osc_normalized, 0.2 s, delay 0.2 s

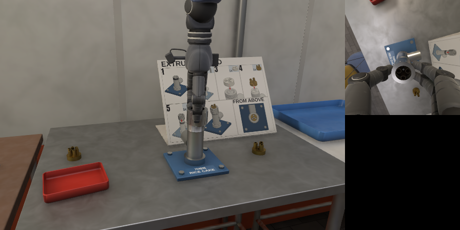R 776 -77 167, 0 0 -100, 82 -58 0, 45, tips 0 -34 176, 15 33 178, -15 35 178. Camera 208 360 401, 80 -51 -33, -53 -85 1

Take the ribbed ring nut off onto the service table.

[-0.002, 0.004, 0.051, 0.000, 0.000, 0.000, 0.60, 0.000, 0.000, 0.000, 0.000, 0.000, 0.000, 0.000, 0.000, 0.000]
